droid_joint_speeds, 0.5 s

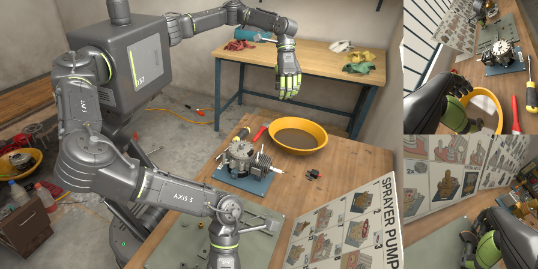R joints 82 44 -114 76 50 -73 115, 565 -405 829, 1 -5 -100, 42 -91 5, 17, tips 17 25 106, 17 69 107, 6 44 74, -10 40 66, -21 39 60. L joints 101 64 -100 97 115 -57 -35, 490 251 1031, 0 0 -100, -46 89 0, 59, tips 14 -10 124, 21 -84 125, 4 -84 125, -13 -83 121, -28 -85 109. Torso joints 447. Base. Camera 627 -635 1476, -37 71 -60, 89 45 -2

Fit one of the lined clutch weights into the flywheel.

[0.00, 0.00, 0.00, 0.00, 0.00, 0.00, 0.00, 0.93, 0.000, 0.012, 0.000, 0.001, -0.020, 0.000, 0.000, 0.000, 0.000, 0.000, 0.000, 0.000, 0.000, 0.000, 0.000, 0.00, 0.00, 0.00, 0.00, 0.00, 0.00, 0.00, 0.39, 0.000, 0.000, 0.000, 0.000, 0.000, 0.000, 0.000, 0.000, 0.000, 0.000, 0.000, 0.000, 0.000, 0.000, 0.000, 0.000, 0.000, 0.000, 0.000]
